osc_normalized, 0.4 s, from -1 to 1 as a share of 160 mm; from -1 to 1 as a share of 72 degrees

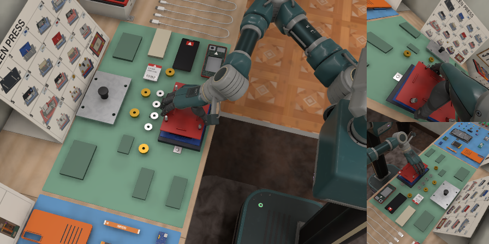R 474 -68 54, 1 1 -100, 100 0 1, 96, tips 15 -17 120, 21 113 120, 4 113 122, -12 113 118, -29 104 103. Base. Camera 351 498 1051, 11 -48 -87, -97 -26 2

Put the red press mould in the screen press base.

[0.000, 0.005, -0.070, 0.000, 0.000, 0.000, -1.00, 0.000, 0.000, 0.000, 0.000, 0.000, 0.000, 0.000, 0.000, 0.000, 0.000, 0.000, 0.000, 0.000, 0.000, 0.000, 0.000, 0.000, 0.000]
